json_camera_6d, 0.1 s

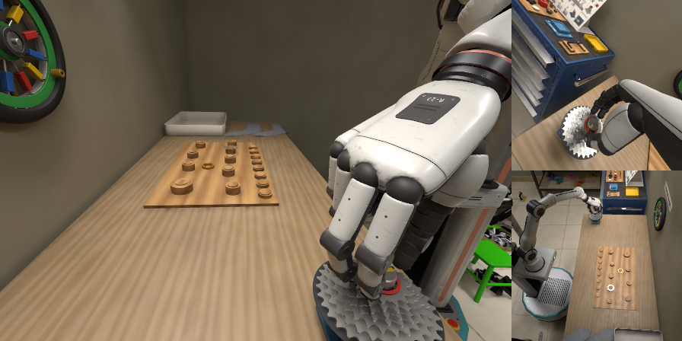R 142 103 254, -4 91 40, -90 14 -41, 45, tips 21 33 176, 34 100 178, 9 100 178, -14 56 91, -30 56 83. Base. Camera 319, 3 -92 -39
{"arm": {"position": [0.142, 0.103, 0.254], "rotation": [0.436, 0.382, -0.815, -0.899, 0.140, -0.415], "gripper": 0.045, "thumb": [0.021, 0.033, 0.176], "index": [0.034, 0.100, 0.178], "middle": [0.009, 0.100, 0.178], "ring": [-0.014, 0.056, 0.091], "little": [-0.030, 0.056, 0.083]}, "base": [0.000, 0.000, 0.000]}

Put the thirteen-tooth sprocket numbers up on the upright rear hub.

{"arm": {"position": [0.142, 0.103, 0.254], "rotation": [0.436, 0.382, -0.815, -0.899, 0.140, -0.415], "gripper": 0.046, "thumb": [0.022, 0.033, 0.177], "index": [0.034, 0.100, 0.178], "middle": [0.009, 0.100, 0.178], "ring": [-0.014, 0.056, 0.094], "little": [-0.030, 0.056, 0.084]}, "base": [0.000, 0.000, 0.000]}
